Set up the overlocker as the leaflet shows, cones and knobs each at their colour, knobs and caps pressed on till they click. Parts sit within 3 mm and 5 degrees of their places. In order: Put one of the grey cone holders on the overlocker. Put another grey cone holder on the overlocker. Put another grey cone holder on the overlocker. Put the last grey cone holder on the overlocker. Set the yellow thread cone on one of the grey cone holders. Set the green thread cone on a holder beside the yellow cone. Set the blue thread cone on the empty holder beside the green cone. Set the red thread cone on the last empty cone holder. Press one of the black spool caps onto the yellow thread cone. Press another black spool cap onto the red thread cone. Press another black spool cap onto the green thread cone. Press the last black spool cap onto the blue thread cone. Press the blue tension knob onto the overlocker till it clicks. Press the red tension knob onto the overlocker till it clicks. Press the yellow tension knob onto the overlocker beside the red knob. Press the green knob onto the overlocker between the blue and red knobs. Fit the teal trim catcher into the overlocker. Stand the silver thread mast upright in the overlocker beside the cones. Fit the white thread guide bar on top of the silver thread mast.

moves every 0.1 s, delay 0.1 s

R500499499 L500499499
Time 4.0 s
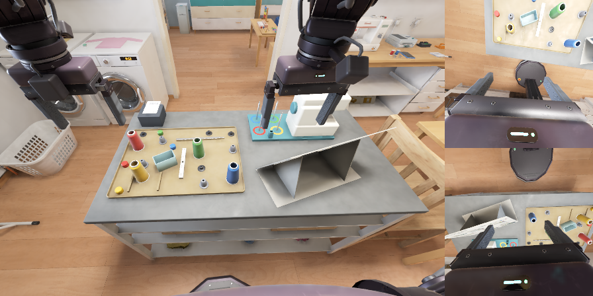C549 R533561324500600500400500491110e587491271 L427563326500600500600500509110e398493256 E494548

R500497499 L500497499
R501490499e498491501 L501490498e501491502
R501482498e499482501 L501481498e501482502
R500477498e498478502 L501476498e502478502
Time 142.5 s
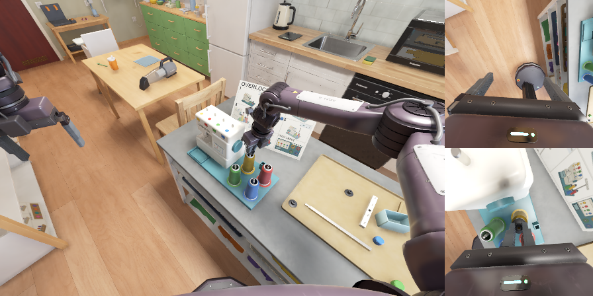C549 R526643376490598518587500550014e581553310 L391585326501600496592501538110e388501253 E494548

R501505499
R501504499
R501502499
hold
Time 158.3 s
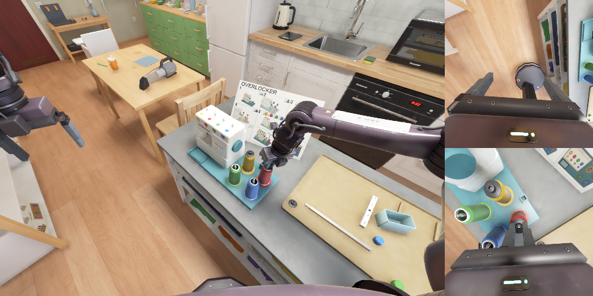C549 R543647359495598520597500526015e601556298 L391585326501600496592501538110e388501253 E494548

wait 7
R501499499500500500511
hold
hold
hold
hold
hold
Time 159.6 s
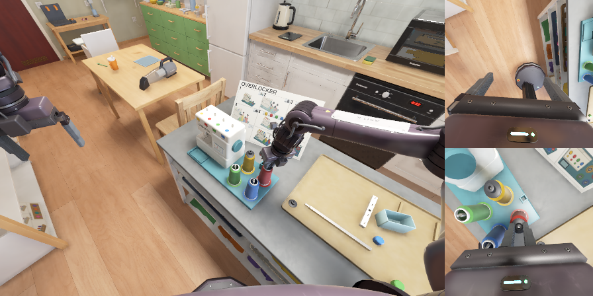C549 R543647359495598520597500526024e600556298 L391584326501600496592501538110e388501253 E494548

R500498499
R500488498
R502478497
R512485488
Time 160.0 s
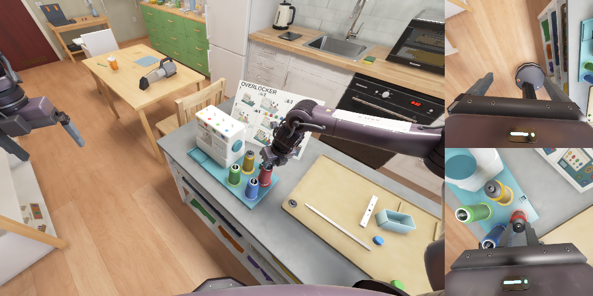C549 R543645359495598520597500526026e601555298 L391585326500600496592501538110e388501253 E494548

R523501477500498500503
R530517472
R533527471500498500500
R532532471500498500500
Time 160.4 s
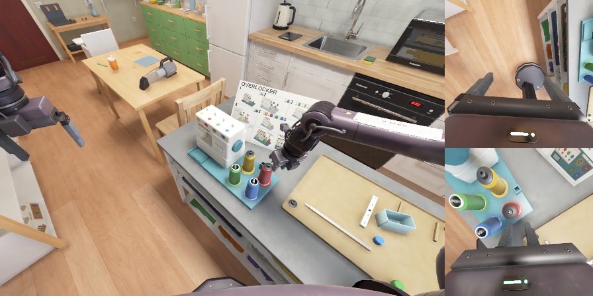C549 R552644351494598520596500527026e609555290 L391585326501600496592501538110e388501253 E494548

R530532471500498500500
R527530474500498500500
R524527477500498500500
R518523482
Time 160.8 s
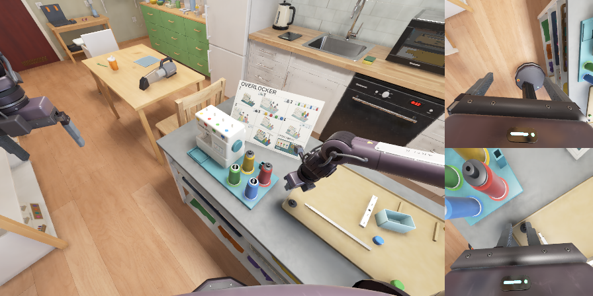C549 R565658339494598520595500530029e617558277 L390584326500600496592501538110e388501254 E494548

R512518488
R506510494
R502503497
hold
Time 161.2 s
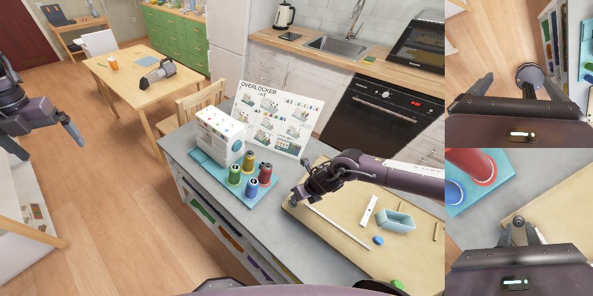C549 R571667333494598519595500531029e619559273 L390584326500600496592501538110e388501254 E494548

R499499499500499500500
hold
hold
R500506499
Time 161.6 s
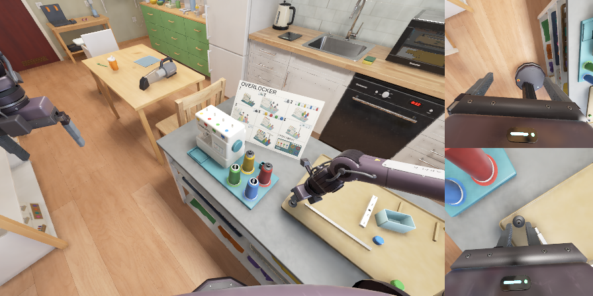C549 R571667333494598519595500532029e619559273 L390584326500600496592501538110e388501254 E494548

R500514499
R500519498
R500520499e494504511
R499517499501500500500e494504510
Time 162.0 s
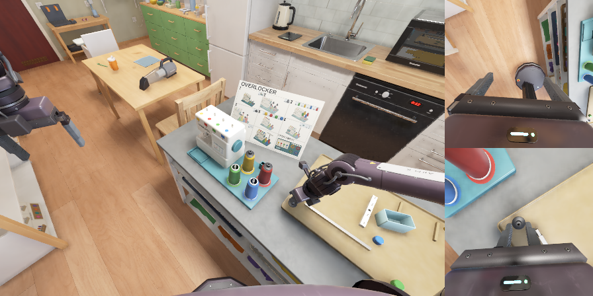C549 R571672333494598519595500532029e618561275 L390584326500600496592501538110e388501254 E494548

R500511499
R500506498
hold
hold
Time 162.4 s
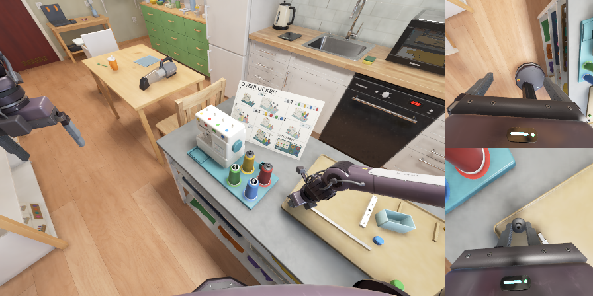C549 R571678333494598520595500532029e616562277 L390585326500600496592501538110e388501254 E494548

R500499499500500500471
hold
hold
hold
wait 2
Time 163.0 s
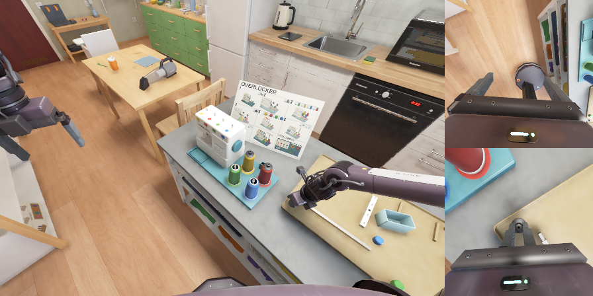C549 R571678333494598520595500532015e616562277 L390585326500600496592501538110e388501254 E494548

hold
hold
R500488499
R500475499
R501462499
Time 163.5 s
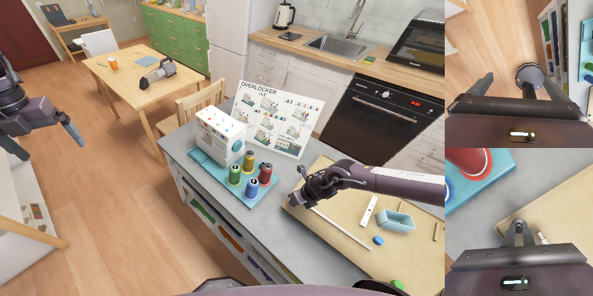C549 R571675333494598520595500532014e617562276 L390585326500600496592501538110e388501254 E494548

R500452499
R498447499
R495447501
R487451505499499500500
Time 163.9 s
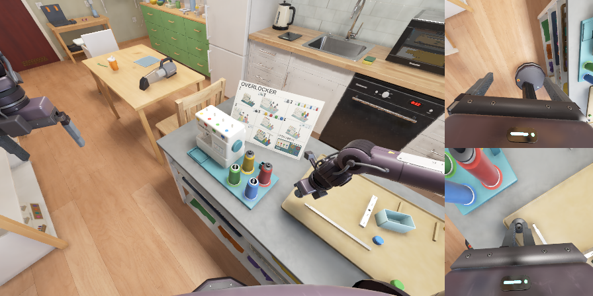C549 R570654333493598520595500532014e621556270 L390584326500600496592501538110e388501254 E494548

R477456509499498500500
R465467514500497500500
R456479517500496500500e478493542
R452491519500495500500
